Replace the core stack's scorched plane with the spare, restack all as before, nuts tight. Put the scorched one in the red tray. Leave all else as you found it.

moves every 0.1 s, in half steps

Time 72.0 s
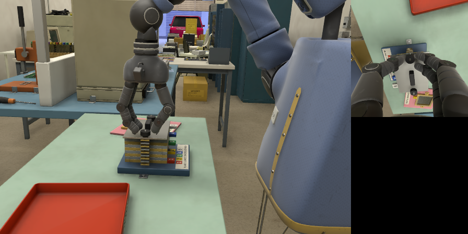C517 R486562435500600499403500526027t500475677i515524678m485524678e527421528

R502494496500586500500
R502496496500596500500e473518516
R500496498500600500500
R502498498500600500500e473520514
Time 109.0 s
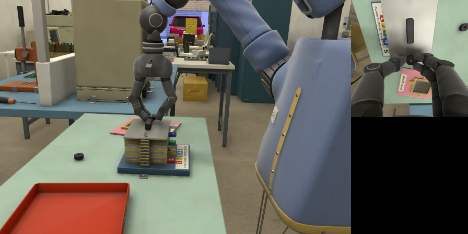C517 R488564468500600500401500513019t500479675i515520678m485520678e522437568

hold
hold
R502496496t500499500i500501500m500501500
R502490498t500498501i500502500m500502500
R500486498500506500500t500497501
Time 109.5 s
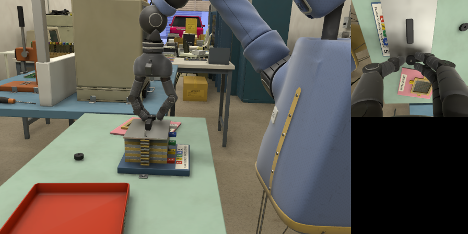C517 R488563468500600500401500513023t500477676i515522678m485523678e522437568

R500488498500528500500
R502494496500552500500e496504502
R502496496500576500500
R502494498500592500500e493510507
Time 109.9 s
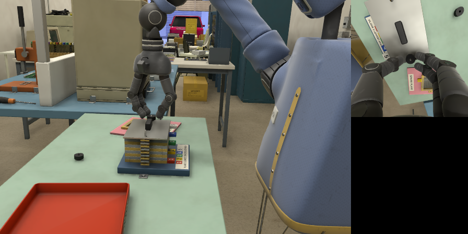C517 R487562468500600500411500545026t500475676i515523678m485524678e522438568

R502496498500600500500
R502498498500600500500e489512507
R502498496500600500500
R502498498502600500500e488512505
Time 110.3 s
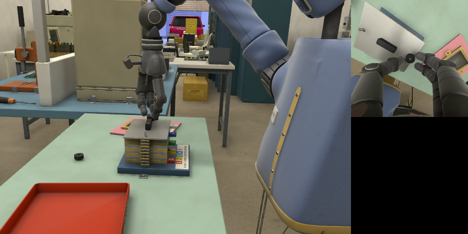C517 R487561468500600500463501593026t500475676i515523678m485524678e520440569

R500498498502600500500
R500498498500600500500e491514507
R502498498500600500500
R502498500500600500500e491512509
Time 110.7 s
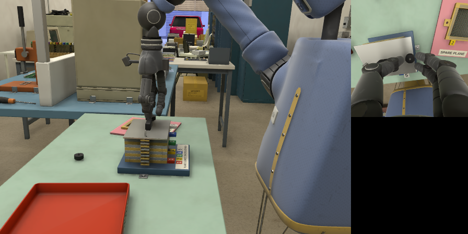C517 R487561468501600500534500594026t500475676i515523678m485524678e518442570

R502498498500600500500
R502498498500600500500e491512507
R502500498500600500500
R500498500502600500500e491512507
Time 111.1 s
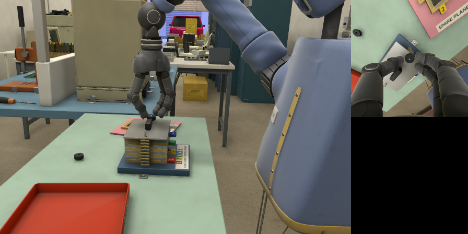C517 R487561468501600499588500548026t500475676i515523678m485524678e516444571

R500498500502600500500
R502498498500600500500e493512507
R502498500500600502500
R504496500500600502500
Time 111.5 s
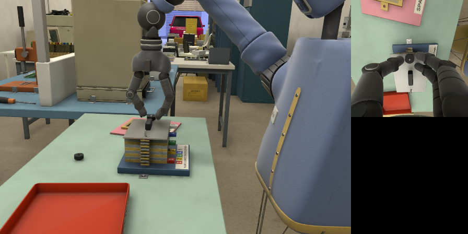C517 R487561468500600500598500478026t500475676i515523678m485524678e514446572

R504498500500600500500e491514507
R502500498500600498500
R502498498500600500500e492512505
R504498498502600500500
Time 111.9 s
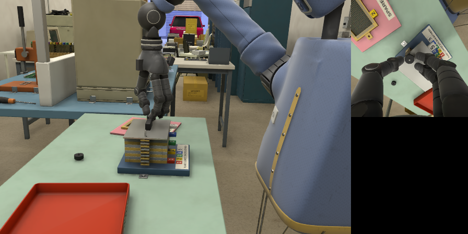C517 R487562468500600500558499419026t500475676i515523678m485524678e512449573

R504496500502600500500e494510504
R504498498500600500500
R504498498500600500500e493512509
R504498498500600500500
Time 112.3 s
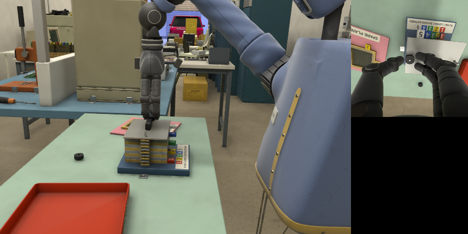C517 R487561469501600500490500400026t500475676i515523678m485524678e511451574

R502498498500600500500e493510507
R502500498500590500500
R504498498500572500500
R504498498500546500500
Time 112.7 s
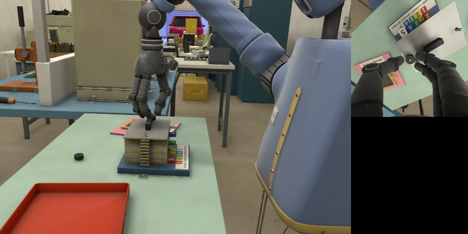C517 R487562468501600500433500426026t500475676i515523678m485524678e509453574

R502498498500520500500
R502498498
hold
hold
R502502500t500502500i500499500m500499500
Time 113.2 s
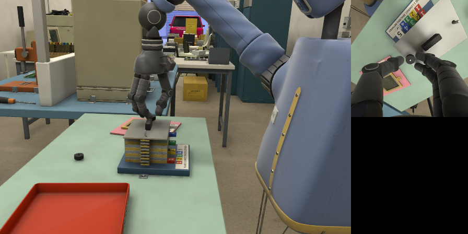C517 R487561468501600500427500432026t500475676i515523678m485524678e509453575

R504512500500500502500t500507498i500495499m500495499e500504504
R504512500t500504500i500496500m500495500
Rt500503501i500497501
Rt500500501i500501500m500499500
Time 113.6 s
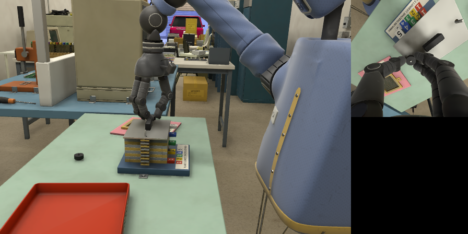C517 R488563469500600500427500432019t500480677i515520678m485521678e509453575

R502500498t500506497i500496498m500495498
Rt500512494i500491496m500490496
hold
R502498498500486500500t500508497i500494499m500492498
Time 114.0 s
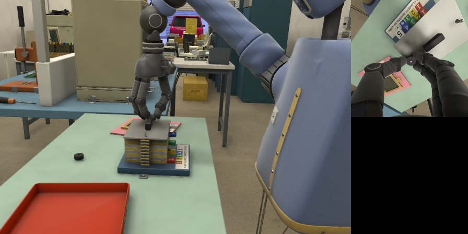C517 R488564469500600500427500432015t500482675i515518676m485520677e508453575

R502498500500464500500
R500498500502438500500e504496502
R500498498502416500500t500509497i500494498m500491497
R500498498502404500500t500511496i500491497m500489497e506492499
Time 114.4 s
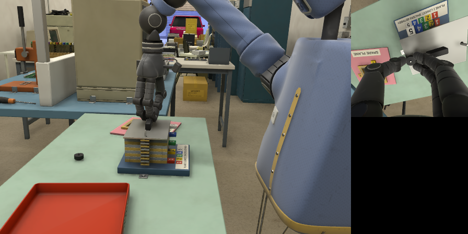C517 R487564469500600500468500405015t500481675i515518677m485519677e509453574

R500498498500400500500t500513495i500491497m500489496
R500498498500400500500e508492501
R500498498500400500500t500514494m500489496
R500498496502400500500e506492497
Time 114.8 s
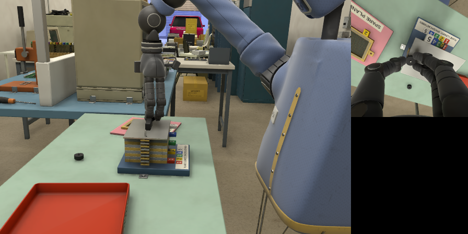C517 R487564469500600500538500408014t500482675i515517677m485519677e511451574

R500498496500398500500
R502498496500398500500e506492497
R502498496500400500500
R501498494502400502500e508490495
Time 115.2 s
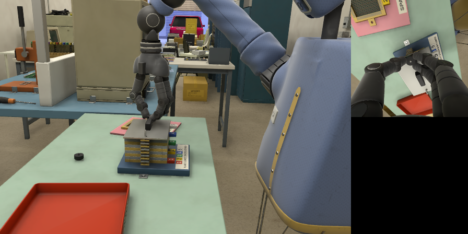C517 R486564469500600500590500456014t500482675i515517677m485519677e512449573

R503498494500400502500
R503498494500400500500e508492497
R503498494500400500500
R505498494502400500500e506490496
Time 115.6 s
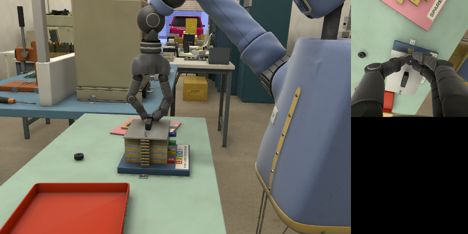C517 R486564468500600500596500527014t500481675i515517677m485518677e513447572

R506498496500400500500
R506498496500400500500e510490499
R506498496500400500500
R508498495502400500500
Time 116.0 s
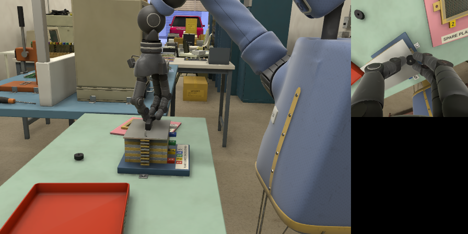C517 R486564468500600500554500584014t500482675i515517677m485518677e515444570

R508500497500400500500e508494499
R508498497500400500500e512490501
R508498499500400500500e510492499
R508498499502400500500e508494499
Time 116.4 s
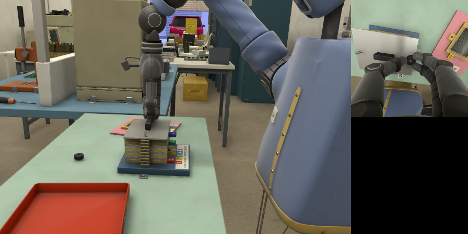C517 R487564468500600500485500599013t500482675i515517677m485518677e517442569

R506498499500400500500e510494501
R506500499500400500500
R506498501500400500500
R506498501502400500500e510492499
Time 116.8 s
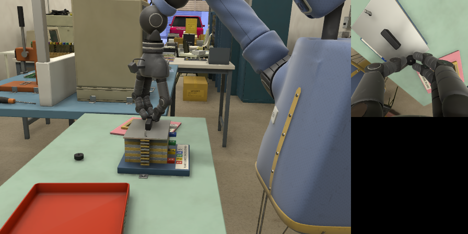C517 R488564468500600500424500565013t500482675i515517677m485518677e519440569

R504498502502402500500
R504498500502416500500e508492497
R502500500500436500500t500510497i500493498m500493498
R502498500500464500500t500503499i500498499m500497499
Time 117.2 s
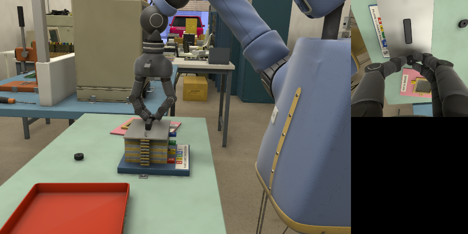C517 R488564468500600500401500515014t500482675i515518677m485518677e521438568

Rt500499500i500501500m500501500
Rt500498500i500502500m500502500
Rt500497500i500503500m500503500
Rm500502500
